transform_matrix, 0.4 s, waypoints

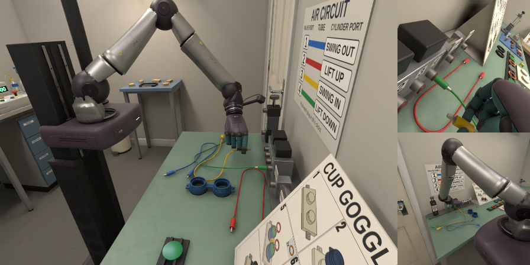R 567 37 66, 7 -15 -99, 17 -97 16, 0, tips 18 35 105, 19 57 107, 7 45 63, -10 42 56, -22 42 51. Base. Camera 585 -603 454, -23 87 -43, 97 22 -7
matrix: 0.984 0.167 0.068 0.567 0.175 -0.973 -0.151 0.037 0.041 0.160 -0.986 0.066; gripper: 0.000; thumb: 0.018 0.035 0.105; index: 0.019 0.057 0.107; middle: 0.007 0.045 0.063; ring: -0.010 0.042 0.056; little: -0.022 0.042 0.051
base: 0.000 0.000 0.000

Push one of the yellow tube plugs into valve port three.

matrix: 0.999 -0.040 0.033 0.592 -0.033 -0.980 -0.195 0.015 0.040 0.194 -0.980 0.040; gripper: 0.001; thumb: 0.019 0.048 0.098; index: 0.022 0.043 0.099
